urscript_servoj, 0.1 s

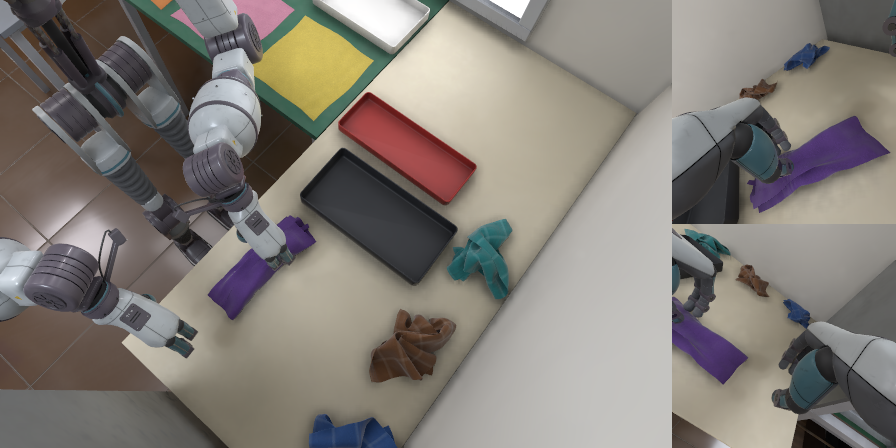R joints -2 45 -13 132 23 -73 33, 458 -272 112, -1 0 -100, 100 8 -1, 39, tips 21 28 153, 30 88 155, 6 88 155. L joints 14 13 -42 119 -10 -87 43, 486 -35 63, 0 -1 -100, -100 2 0, 16, tips 21 -40 153, 30 -76 155, 6 -76 155. Torso joints 569. Base. Camera 784 -165 1047, -21 27 -94, 78 63 0
servoj([-0.0394, 0.7916, -0.2190, 2.2973, 0.3963, -1.2655, 0.5754]) # right
rq_move(172) # right
set_thumb([0.021, 0.028, 0.153]) # right
set_index([0.030, 0.088, 0.155]) # right
set_middle([0.006, 0.088, 0.155]) # right
servoj([0.2424, 0.2333, -0.7399, 2.0699, -0.1699, -1.5206, 0.7465]) # left
rq_move(221) # left
set_thumb([0.021, -0.040, 0.153]) # left
set_index([0.030, -0.076, 0.155]) # left
set_middle([0.006, -0.076, 0.155]) # left
set_torso([0.569])
set_base([0.000, 0.000, 0.0000])

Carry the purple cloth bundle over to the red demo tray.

set_thumb([0.022, 0.029, 0.153]) # right
set_middle([0.006, 0.088, 0.154]) # right
servoj([0.2428, 0.2269, -0.7440, 2.0645, -0.1767, -1.5208, 0.7491]) # left
rq_move(210) # left
set_thumb([0.021, -0.038, 0.153]) # left
set_index([0.030, -0.078, 0.155]) # left
set_middle([0.006, -0.078, 0.155]) # left
